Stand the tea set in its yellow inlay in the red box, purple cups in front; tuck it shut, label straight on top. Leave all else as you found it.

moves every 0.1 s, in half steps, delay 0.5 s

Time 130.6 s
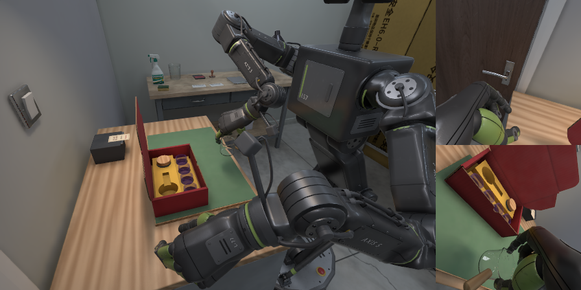C533 R509596404493590542402501482030t515516624i515578625m507544564r491541558l479540552e508514448 L481581302446567551569500572014t515474624i515433625m506456575r490460566l479461559e591586305

R477488479498462500500
R476490481498462500500
R476492481500462502500
R476494481500462502500
R475496480498462500500
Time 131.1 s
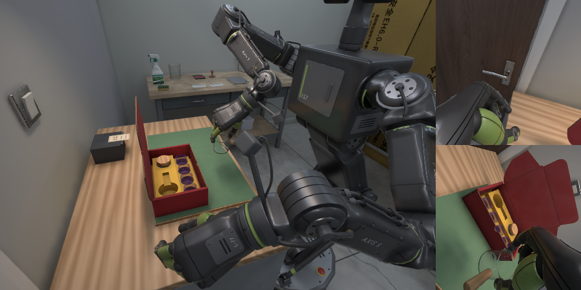C533 R503591399479591537414502449031t515516624i515578625m507545562r490542556l478542551e507510456 L481581302446567551569500573014t515474624i515433625m506456575r490460566l479461559e591586305

R475498478498462500500
R475498478500462500500e495508523
R475498480500462500500e497506522
R476498481498462500500e495510520
R476500481498462500500
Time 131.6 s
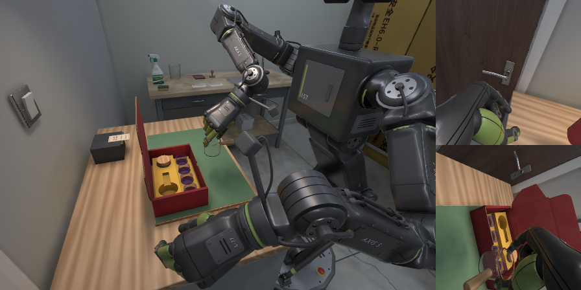C533 R495589392467591527439501421031t515516624i515578625m507545562r490542556l478542551e506509464 L481581302446567551569500573014t515474624i515433625m506456575r490460566l479461559e591586305

R475500480498462500500
R475502480500462500500
R475504480500462500500
R475504478500462500500
R475504478500462500500
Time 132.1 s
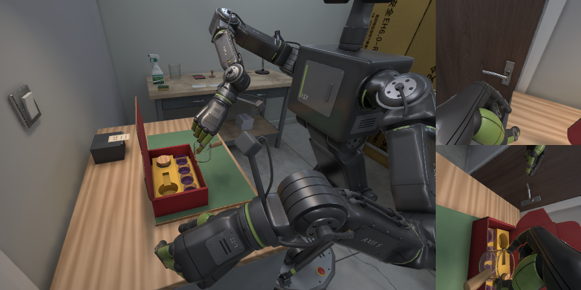C533 R488589384461591513471501404031t515516624i515578625m507545562r490542556l478542551e504512470 L481581302446567551569500573014t515474624i515433625m506456575r490460566l479461559e591586305

R473504480498462502500
R472504482498462502500
R474506482500460500500
R475506480500460500500
R475508480500460500500
